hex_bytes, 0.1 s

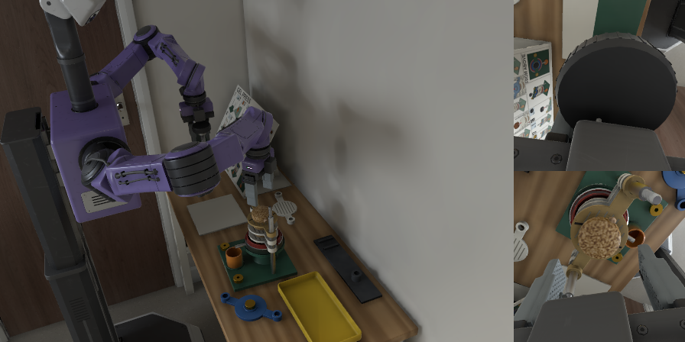R -36 730 1069, 0 100 0, -48 0 -88, 80. L -218 673 1303, 0 100 0, -95 0 -32, 31. Base. Camera 974, -3 52 85, 100 6 0

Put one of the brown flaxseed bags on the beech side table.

8027FF8BE800800800264800800800800800800C21800800800
